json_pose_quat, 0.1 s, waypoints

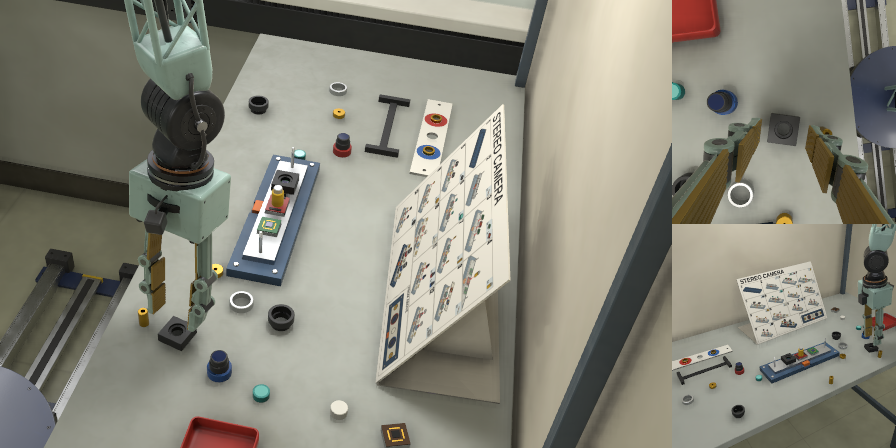R 556 3 872, -3 -13 -99, -96 26 -1, 60. Base. Camera 889 -829 1851, -9 74 -67, 98 19 8
{"arm": {"position": [0.556, 0.003, 0.872], "rotation": [0.053, 0.605, -0.793, 0.044], "gripper": 0.060}, "base": [0.000, 0.000, 0.000]}

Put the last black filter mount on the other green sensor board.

{"arm": {"position": [0.556, 0.003, 0.868], "rotation": [0.052, 0.607, -0.792, 0.044]}}
